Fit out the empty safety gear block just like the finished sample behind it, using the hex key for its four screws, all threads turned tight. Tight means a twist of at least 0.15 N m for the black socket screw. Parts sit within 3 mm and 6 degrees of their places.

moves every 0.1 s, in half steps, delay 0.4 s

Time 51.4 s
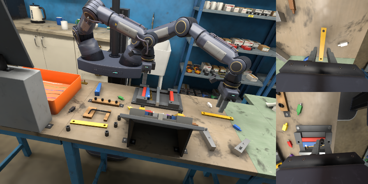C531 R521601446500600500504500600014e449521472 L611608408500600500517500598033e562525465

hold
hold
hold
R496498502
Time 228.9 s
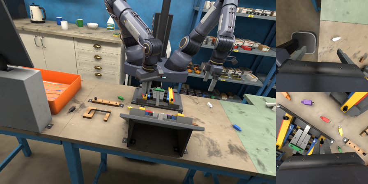C531 R519602421500600501415500448012e473508474 L608597448500600500486500401108e624485504

R500510504
R500506504
R500502502
hold
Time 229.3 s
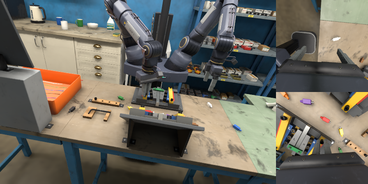C531 R519605421500600501415500448012e473509473 L608597448500600500486500401108e624485504

hold
R500502502498546500500
R500502502500594500500
R500502502500614502500
R500502502500616502500
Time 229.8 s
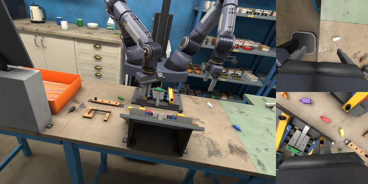C531 R519606421500600501415500448012e473510473 L608597448500600500486500401108e624485504

R500502502500616500500
R500502502500614500500
R500502502500614500500
R498500502500616500500
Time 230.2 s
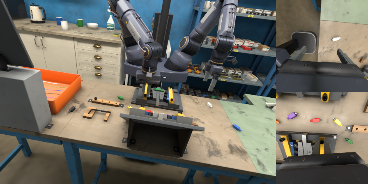C531 R519606421500600500402500520012e478506474 L608597448500600500486500401108e624485504

R498500502500616500500
R498500502500612502500
R498500502500612502500e544488508
R498500502500612500500
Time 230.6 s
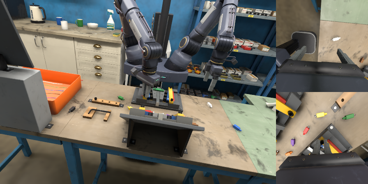C531 R519606421501600500441500581012e483504476 L608597448500600500486500401108e624485504

R498500502500614500500
R498500502500612500500
R498500504500616500500
R498500504500612500500
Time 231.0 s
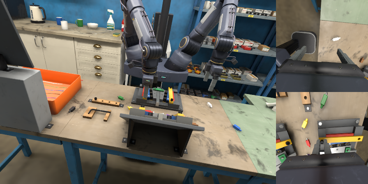C531 R519606421500600500533500594012e493500478 L608596448500600500486500401108e624485504

R498500504502612500500
R498500504502614500500
R498500504500614500500e550502510
R500500504500614500500
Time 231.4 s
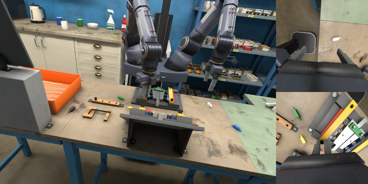C531 R519606421500600499587500549012e499499480 L608597448500600500486500401108e624485504

R500500504500614500500
R500500504500612500500
R500500504500614500500
R500500504500614500500
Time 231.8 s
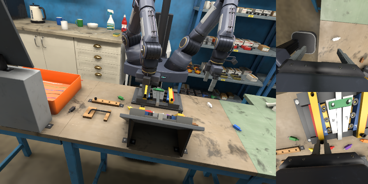C531 R519606421500600500594500467012e508498482 L608597448500600500486500401108e624485504

R500500504500614500500
R500500504500614500500
R500500504500612500500
R500500504500614500500
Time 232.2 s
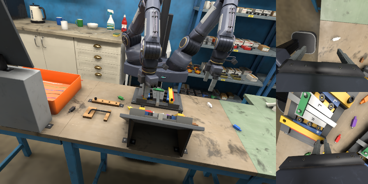C531 R519606421500600500538500408012e517500484 L608596448500600500486500401108e624485504

R500500502500612500500
R500500502500612500500e548528506
R500500502500612500500
R500500502500606500500
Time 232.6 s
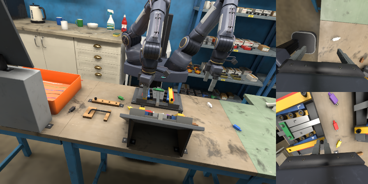C531 R519606421500600500446500416012e529504486 L608597448500600500486500401108e624485504

R500500502500568500500
hold
hold
hold
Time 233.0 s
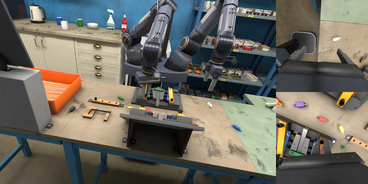C531 R519606421500600500404500472012e536508487 L608597448500600500486500401108e624485504

R500500502500500500510
R500500502500500500507
hold
hold
R496492502498492500500
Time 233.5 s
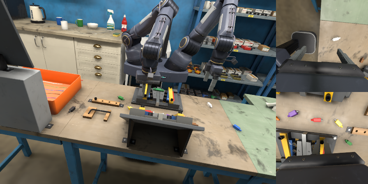C531 R519606421500600501400500492012e539510487 L608597448500600500486500401108e624485504

R496484502498478500500
R490474502500452500506
R476466502500424500500
R450468500500404500500
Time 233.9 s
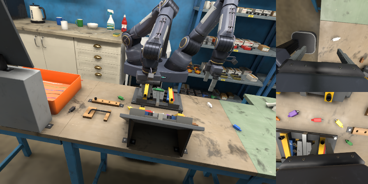C531 R519606421500600500400500490019e539510487 L608597448500600500486500401108e624485504

R426482498500394500500
R410494499500390500500
R402498499500388500500e412480479
R402498499500390500500
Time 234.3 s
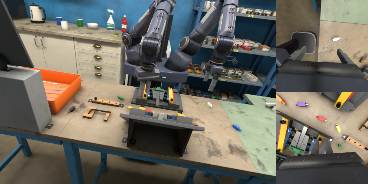C531 R516600421500600500413500451019e534505488 L608597448500600500486500401108e624485504

R400498497500388500500
R400498497500388500500
R400498497500386500500
R402498499500386500500
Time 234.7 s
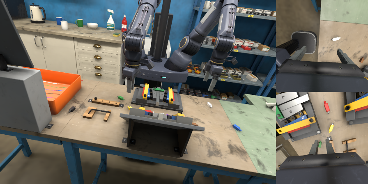C531 R497599420500600500476500403025e516498485 L608597448500600500486500401108e624485504

R402498499500388500500
R412504499500398500500
R430514498500410500500
R452522500500430500500
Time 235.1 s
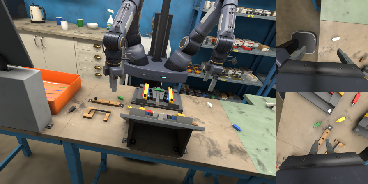C531 R475599419500600500556500417025e495497482 L608597448500600500486500401108e624485504

R476528502498460500500
R492528502498484500500
R500520502
R500510502
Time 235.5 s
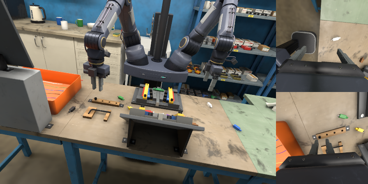C531 R457602419501600500598500479025e476500481 L608596448500600500486500401108e624485504

R500502502500500502500
hold
hold
hold
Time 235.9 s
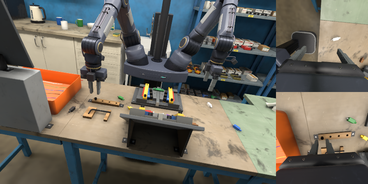C531 R456606418501600500599499487025e475502480 L608596448500600500486500401108e624485504

hold
R502510502
R502520502
R500530502
R500534502e504516482
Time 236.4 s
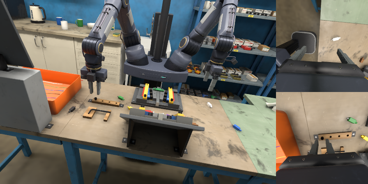C531 R456607418500600500599500487025e475502479 L608596448500600500486500401108e624485504

R500530502
R500520502
R500510502
hold
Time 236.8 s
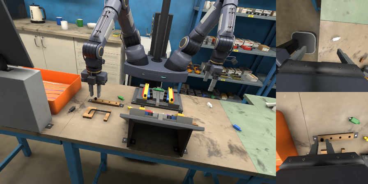C531 R456612418500600500599500487025e475504478 L608596448500600500486500401108e624485504

hold
R500498502500502500475
hold
hold
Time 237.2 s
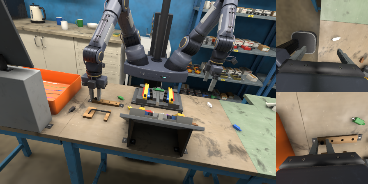C531 R457616418500600500599500487025e475506475 L608596448500600500486500401108e624485504

hold
hold
hold
hold
hold
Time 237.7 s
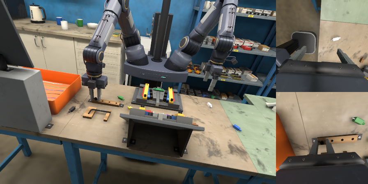C531 R457616419500600500599500486023e475506475 L608596448500600500486500401108e624485504

R500488502500486500500
R500476502500468500500
R500460502500440498500
R500446502500416498500
R500434502500402500500
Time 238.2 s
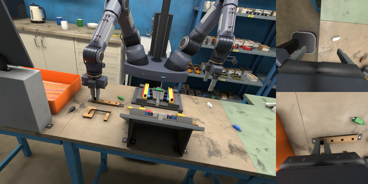C531 R457616419500600500599500486012e475506475 L608596448500600500486500401108e624485504

R506434504500398500500
R520446514500396500500
R538460524500394500500
R560476534500394500500
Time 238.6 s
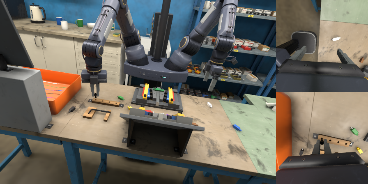C531 R457608418501600500596499527012e471502480 L608596448500600500486500401108e624485504

R576488541500392500500
R582494545500396500500
R586496545500394500500e508482524
R586494547500394498500e508484520
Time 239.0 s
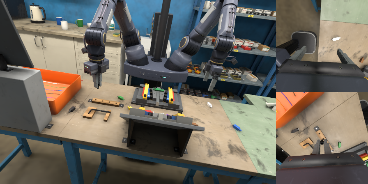C531 R461596421500600500550500587012e467497488 L608596448500600500486500401108e624485504

R584494547502394498500
R584496547500394500500
R584496545500394500500
R584494545500396500500
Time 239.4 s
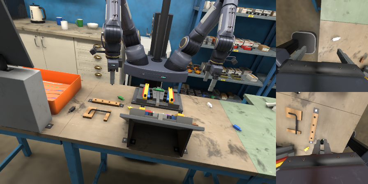C531 R481594431500600500462500593012e468492496 L608596448500600500486500401108e624485504

R584496545502396498500
R584496547502394498500
R580496545500398500500
R570500540500410500500
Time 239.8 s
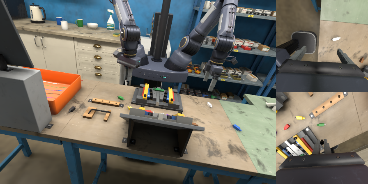C531 R497594440499600500411499546012e469490498 L608596448500600500486500401108e624485504

R558506532500428498500
R536516520500454498500
R516522512500478498500
R504520506
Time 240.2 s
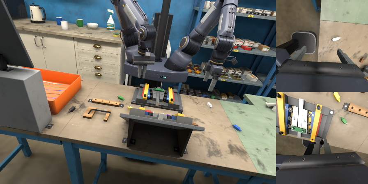C531 R515593449499600500405499470012e470491496 L608597448500600500486500401108e624485504

R500514502500500500500
hold
hold
hold
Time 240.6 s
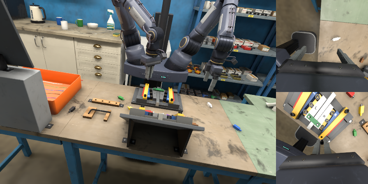C531 R523596454500600500422500437012e472492492 L608597448500600500486500401108e624485504

hold
hold
hold
hold
R498500502
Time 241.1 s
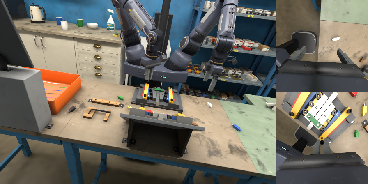C531 R524598454500600500422500437012e473493491 L608597448500600500486500401108e624485504

R498502504
R498506504
R498508502
R498508502
R500508502
R500508502
R500508502
R498508502
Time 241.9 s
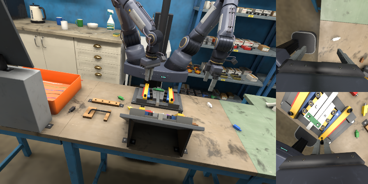C531 R523599454500600500422500437012e473493490 L608597448500600500486500401108e624485504

R498510502
R498510502
R500508502
R500508502
